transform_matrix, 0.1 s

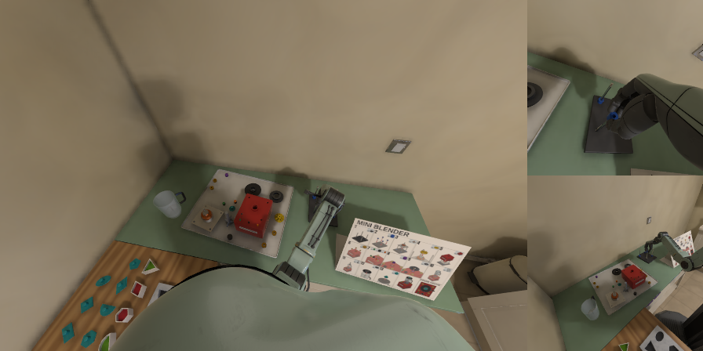R 403 -538 153, 10 5 -99, 51 -86 1, 12, tips 20 40 148, 31 71 150, 8 72 150, -13 52 67. Base. Head -29 49. Camera 98 -37 953, 57 -31 -76, -48 -88 0
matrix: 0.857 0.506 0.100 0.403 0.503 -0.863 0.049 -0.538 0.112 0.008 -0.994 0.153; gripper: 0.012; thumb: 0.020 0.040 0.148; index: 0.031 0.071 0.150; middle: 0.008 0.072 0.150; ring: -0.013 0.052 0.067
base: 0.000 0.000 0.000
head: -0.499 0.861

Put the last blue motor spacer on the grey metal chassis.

matrix: 0.857 0.506 0.100 0.403 0.503 -0.863 0.050 -0.538 0.112 0.008 -0.994 0.140; gripper: 0.000; thumb: 0.020 0.051 0.145; index: 0.030 0.067 0.148; middle: 0.008 0.066 0.147; ring: -0.013 0.052 0.068
